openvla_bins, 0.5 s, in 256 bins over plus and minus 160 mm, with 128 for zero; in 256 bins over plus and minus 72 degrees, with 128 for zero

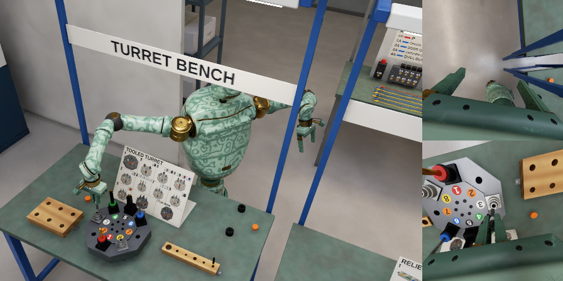R -526 277 1655, -8 78 63, -92 -30 25, 9. L 510 24 1914, 18 88 43, -68 43 -60, 110. Base. Camera 1511, 7 -78 -63

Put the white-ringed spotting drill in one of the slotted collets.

123 133 134 128 129 129 0 128 128 128 128 128 128 255 128 128 128
